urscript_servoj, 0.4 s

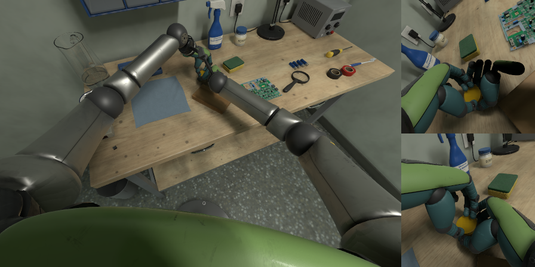R joints 58 6 -71 64 9 -47 120, 725 98 19, 37 65 -66, 87 -49 1, 20, tips 16 24 123, 16 72 124, 6 45 63, -10 43 56, -22 42 51. L joints 63 18 -51 59 60 -62 -10, 723 96 47, 1 -2 -100, -79 61 -2, 26, tips 15 -25 124, 24 -66 125, 7 -67 124, -10 -40 66, -21 -39 60. Camera 114 10 534, 49 8 -87, 16 -99 0
servoj([1.0060, 0.1010, -1.2438, 1.1210, 0.1485, -0.8177, 2.0918]) # right
rq_move(202) # right
set_thumb([0.016, 0.024, 0.123]) # right
set_index([0.016, 0.072, 0.124]) # right
set_middle([0.006, 0.045, 0.063]) # right
set_ring([-0.010, 0.043, 0.056]) # right
set_little([-0.022, 0.042, 0.051]) # right
servoj([1.0957, 0.3224, -0.8948, 1.0376, 1.0429, -1.0802, -0.1740]) # left
rq_move(187) # left
set_thumb([0.015, -0.025, 0.124]) # left
set_index([0.024, -0.066, 0.125]) # left
set_middle([0.007, -0.067, 0.124]) # left
set_ring([-0.010, -0.040, 0.066]) # left
set_little([-0.021, -0.039, 0.060]) # left

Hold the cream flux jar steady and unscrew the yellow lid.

servoj([1.0047, 0.0961, -1.2467, 1.1086, 0.1480, -0.8176, 2.0908]) # right
rq_move(241) # right
set_thumb([0.017, 0.061, 0.108]) # right
set_index([0.022, 0.031, 0.106]) # right
set_middle([0.006, 0.044, 0.063]) # right
set_little([-0.021, 0.041, 0.051]) # right
servoj([1.0625, 0.2523, -0.9559, 1.1461, 0.4649, -1.2948, 0.8331]) # left
rq_move(168) # left
set_thumb([0.015, -0.025, 0.125]) # left
set_index([0.024, -0.071, 0.126]) # left
set_middle([0.007, -0.073, 0.126]) # left
set_little([-0.021, -0.039, 0.059]) # left
